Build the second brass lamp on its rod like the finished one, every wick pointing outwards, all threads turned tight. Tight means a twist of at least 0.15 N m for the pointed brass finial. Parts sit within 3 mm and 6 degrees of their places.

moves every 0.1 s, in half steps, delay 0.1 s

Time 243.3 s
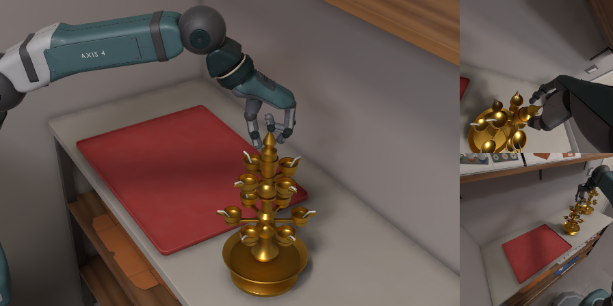C533 R518654494500600500600500495011t504528625i527564625m507544570e405628495

Rt508513499i494487497
Rt511514498i492486495
Rt512509499i494491497
Rt512508498
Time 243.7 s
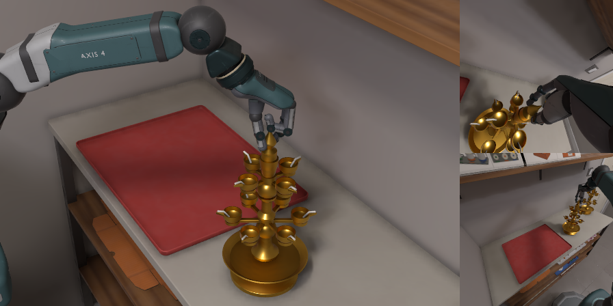C533 R518655493500600500600500495000t502535625i528556625m507544570e405628495

Rt513509498i495491496
Rt513510497i495490495
Rt513512496i494490495
Ri494489495
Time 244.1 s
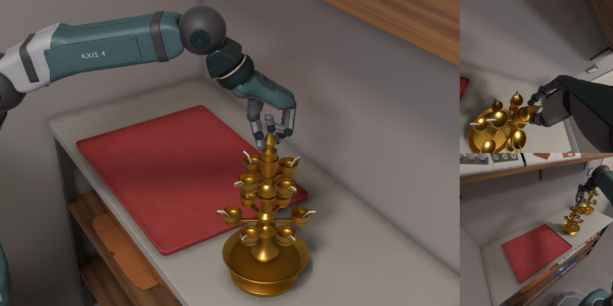C533 R519655493500600500600500495004t506532625i525559626m507544570e405628495

Rt512514495i495488495
Ri497488495
Rt509515495
Rt504499500i498503500
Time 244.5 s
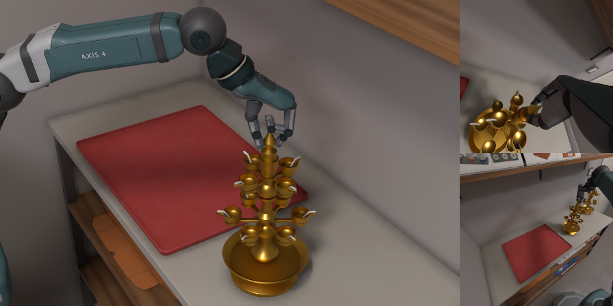C533 R519655493500600500600500495008t513530625i517561625m507544570e405628495

Rt503496500i498506501
Rt501496500i499506500
Rt495498500i504503500
Rt488501500i511499500
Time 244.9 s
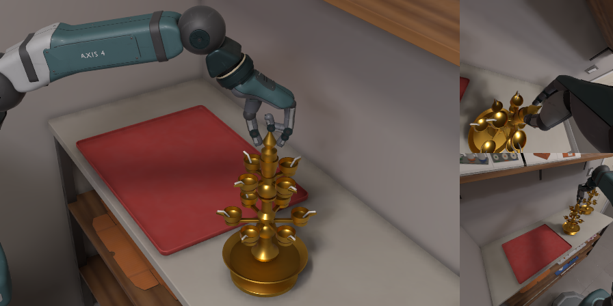C533 R518654494500600500600500495014t516526625i515566626m507544570e404628495

R500502500t485505500i514495500
Rt488508500i511492500
Rt497510499i504491499
Rt505512499i496488498
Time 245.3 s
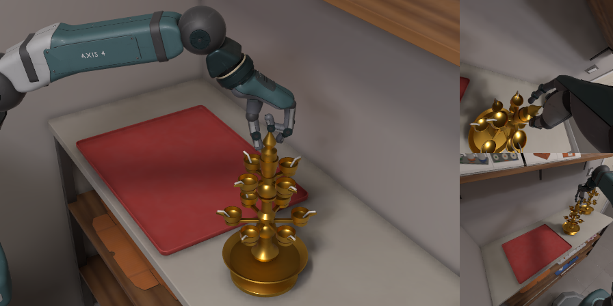C533 R518655494500600500600500495009t502529625i529563626m507544570e405628495

Rt511514498i493486496
Rt512509499i494490497
Rt512509499i495491496
Rt512509498i494491496
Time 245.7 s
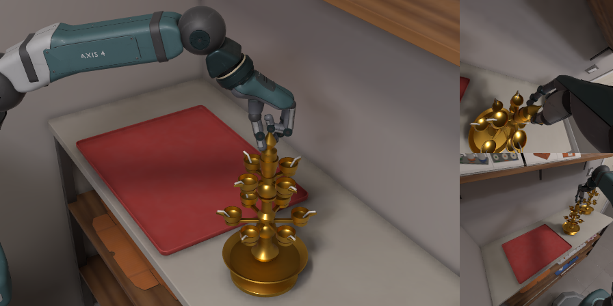C533 R518655494500600500600500495000t503535625i528556625m507544570e404628495

Rt512510497
Rt513511496i494490495
Rt513512496i494490495
Rt512513496i494489495
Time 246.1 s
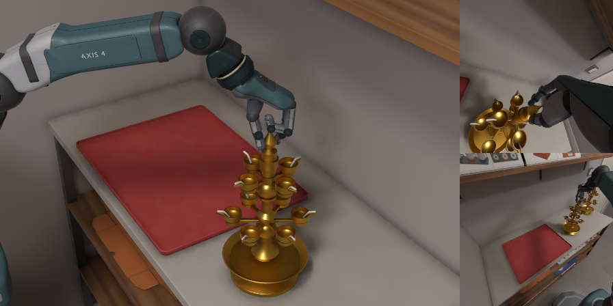C533 R519655493500600500600500495005t507532625i524559626m507544570e405628495

Rt511514495
hold
Rt504500499i498502500
Rt503497500i498505500
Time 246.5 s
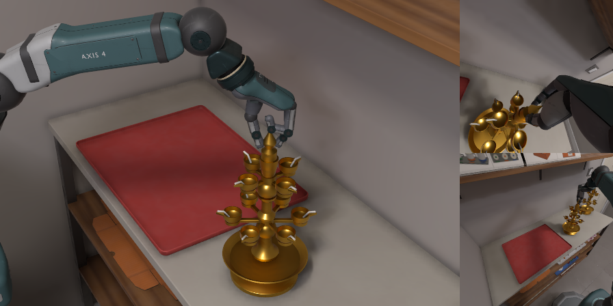C533 R519655493500600500600500495008t514530624i516561625m507544570e404628495

Rt502496500i498506500
Rt498497500i502504500
Rt491500500i509501500
Rt485504500i513496500
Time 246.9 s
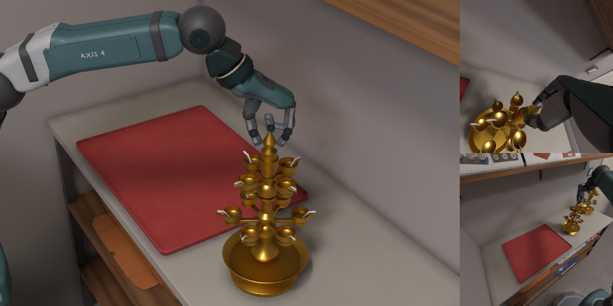C533 R518654494500600500600500495014t516526624i515567625m507544570e404628495

Rt485507500i513493500
Rt492508500i507492500
Rt502511499i499490498
Rt510514498i494487496
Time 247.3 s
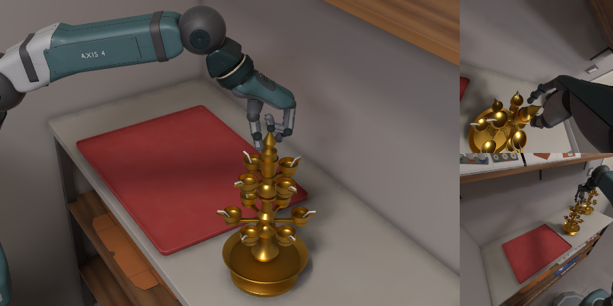C533 R518655494500600500600500495007t500531625i530561626m507544570e405628495

Rt511514498i493487496
Rt512509499i495491497
Rt512508499i494491497
Rt513509498i494491496
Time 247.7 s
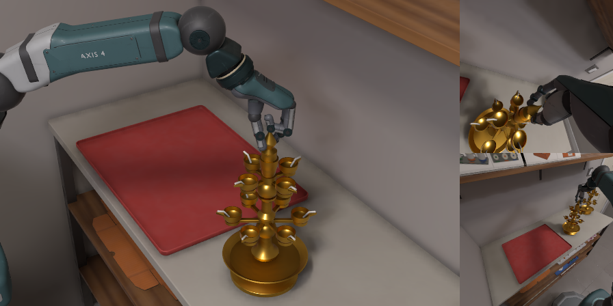C533 R518655494500600500600500495001t503535625i527557625m507544570e404628495

Rt513510497i494490495
R500500500t513512496i495490495
Rt512513495i495489495
Rt512514495i496488495
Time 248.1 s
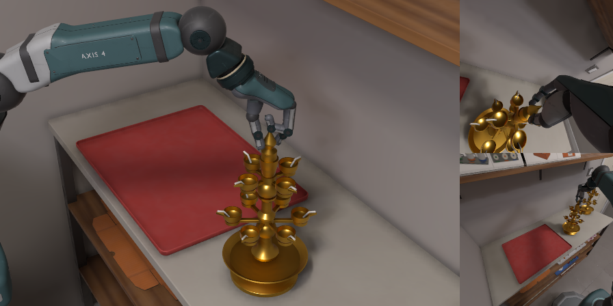C533 R519655493500600500600500495006t508531625i522560625m507544570e405628495

Ri497487496
Ri499487496
Rt503498500i498504500
Rt502495500i499506500
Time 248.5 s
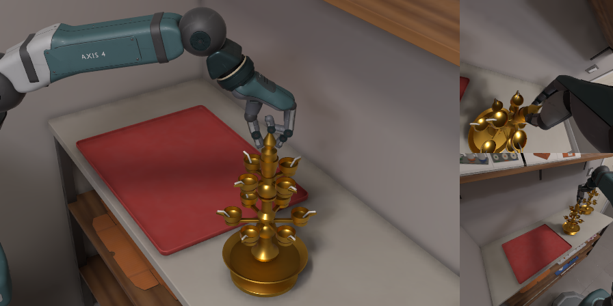C533 R519655493500600500600500495008t515530625i516561625m507544570e404628495

Rt500496500i500506500
Rt494498500i506503500
Rt487502500i512498500
Rt484506500i514494500
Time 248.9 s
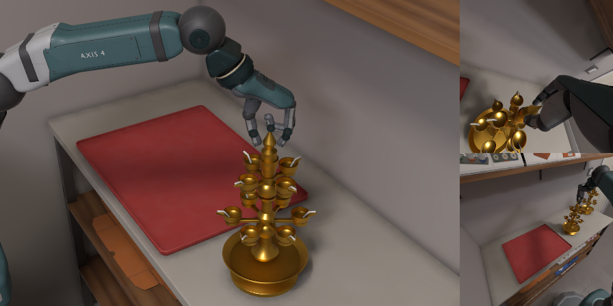C533 R518654494500600500600500495015t515525625i516567625m507544570e404628495

Rt489508500i510492500
Rt498510499i502491499
Rt507513499i495488497
Rt511514498i492486496
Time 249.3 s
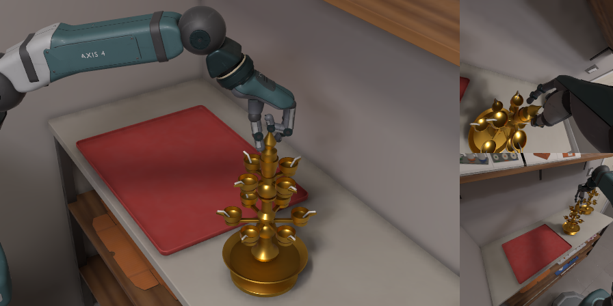C533 R518655494500600500600500495004t500533625i530559625m507544570e405628495

Rt512509499i494490497
Rt512509499i495491497
Rt513509498
Rt513510497i495490495
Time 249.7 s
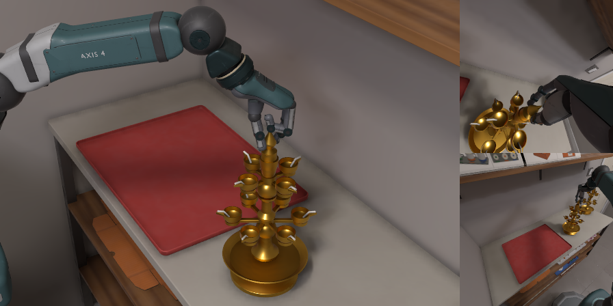C533 R518655494500600500600500495002t503534625i526558626m507544570e405628495

Rt513511496i494490495
Rt513512496i494489495
Ri495489495
Rt511515495
